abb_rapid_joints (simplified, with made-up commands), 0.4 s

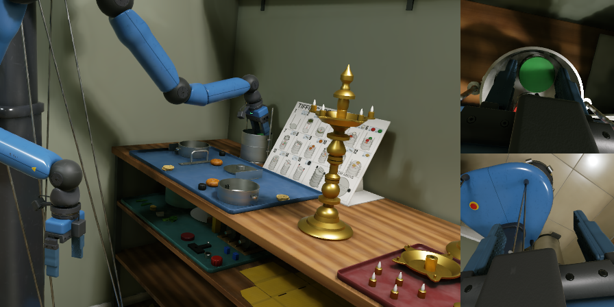R joints 0 -36 111 0 -75 0, 191 -216 748, 0 0 -100, 0 -100 0, 94. L joints 49 34 68 0 -77 1, 505 699 951, 27 31 -91, 76 -65 1, 53. Torso joints 743. Base. Camera 785 -1124 1308, -21 95 -24, 97 24 8
T_ROB_R: MoveAbsJ [-0.1,-36.3,110.7,-0.2,-74.5,0.2], v10, fine, tool0;
T_ROB_R: g_MoveTo 94.0;
T_ROB_L: MoveAbsJ [48.6,33.9,67.9,-0.1,-77.3,1.0], v10, fine, tool0;
T_ROB_L: g_MoveTo 53.4;
Set_torso [743.0];
Set_base [0.0,0.0,0.0];

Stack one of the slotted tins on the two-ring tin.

T_ROB_R: MoveAbsJ [-0.2,-36.3,110.7,-0.3,-74.5,0.3], v10, fine, tool0;
T_ROB_L: MoveAbsJ [48.6,34.3,71.3,-0.1,-81.2,1.0], v60, fine, tool0;
Set_base [0.0,0.1,0.0];
